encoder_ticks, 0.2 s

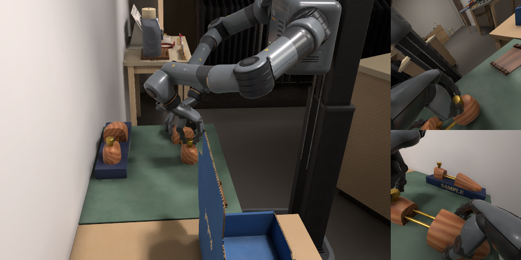R joints 49 45 -76 104 -155 42 -90, 464 42 29, -6 42 -91, 99 14 0, 76, tips 17 1 124, 28 93 125, 6 94 125, -17 93 121. L joints 52 57 -66 101 104 -99 -123, 440 212 84, 0 -1 -100, 100 9 0, 17, tips 17 -30 123, 25 -63 124, 6 -64 124, -14 -43 56. Torso joints 714. Base. Camera 475 1337 703, -4 -89 -46, -100 4 2
2604,2559,1183,3233,286,2531,1025,76,17,1,124,28,93,125,6,94,125,-17,93,121,2645,2699,1296,3192,3228,924,653,17,17,-30,123,25,-63,124,6,-64,124,-14,-43,56,714,0,0,2048

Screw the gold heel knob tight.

2605,2558,1183,3233,288,2533,1024,61,20,36,121,31,74,125,5,83,124,-22,89,121,2692,2671,1233,3209,3171,867,515,2,18,-49,117,24,-53,121,6,-56,122,-13,-43,56,713,0,0,2048
